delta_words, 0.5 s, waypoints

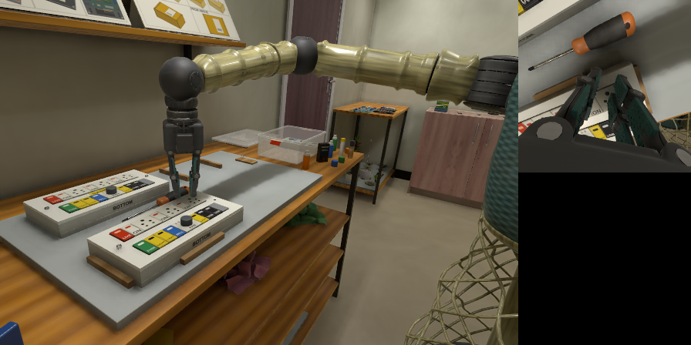R -154 273 647, 0 100 1, 96 0 28, 22. Base. Camera 1138, 2 34 94, 100 -5 0

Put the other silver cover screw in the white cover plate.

R right 55 up 1 away 188 ccw 20 tipright 1 B500500500
